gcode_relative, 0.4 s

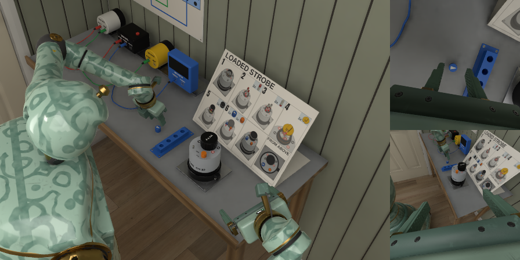R 459 -114 326, 4 85 -53, 96 12 26, 110. L 411 478 63, 28 15 -95, 50 -86 1, 44. Base. Camera 127 -622 1186, 25 64 -72, 94 -35 1

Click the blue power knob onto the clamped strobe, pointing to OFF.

T2 G91 G1 X-1.7 Y0.2 Z-25.4 A0.0 B0.0 C0.0 S37.7
